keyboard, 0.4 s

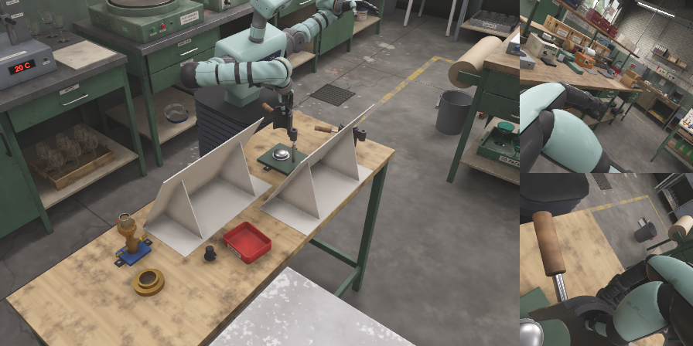R 90 814 1391, 1 99 -16, 46 14 88, 5, tips 15 29 104, 19 46 106, 6 46 105. L 432 609 1836, 38 20 -90, -92 6 -38, 81, tips 13 10 103, 18 -89 104, 3 -89 105. Base. Camera 1000, 0 62 79, 100 0 0

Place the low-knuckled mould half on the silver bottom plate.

R> d4 f5 w2 x5
